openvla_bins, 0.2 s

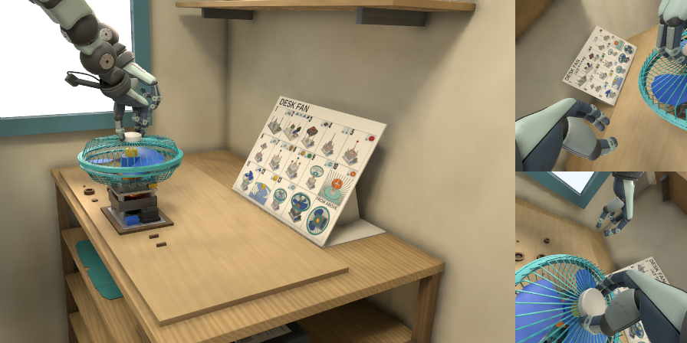R -289 -86 1111, -4 95 30, 48 -24 84, 41, tips 13 12 105, 20 66 105, 5 66 105, -8 36 47. L -299 -169 1286, -4 96 29, -99 -1 -11, 20, tips 12 -23 104, 20 -55 105, 5 -56 105, -8 -34 56. Base. Camera 469, 4 -95 -30

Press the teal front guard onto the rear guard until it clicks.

128 129 128 128 128 128 84 128 128 128 128 128 128 128 128 128 128 128 128 128 128 128 128 128 128 63 128 128 128 128 128 128 128 128 128 128 128 128 128 128 128
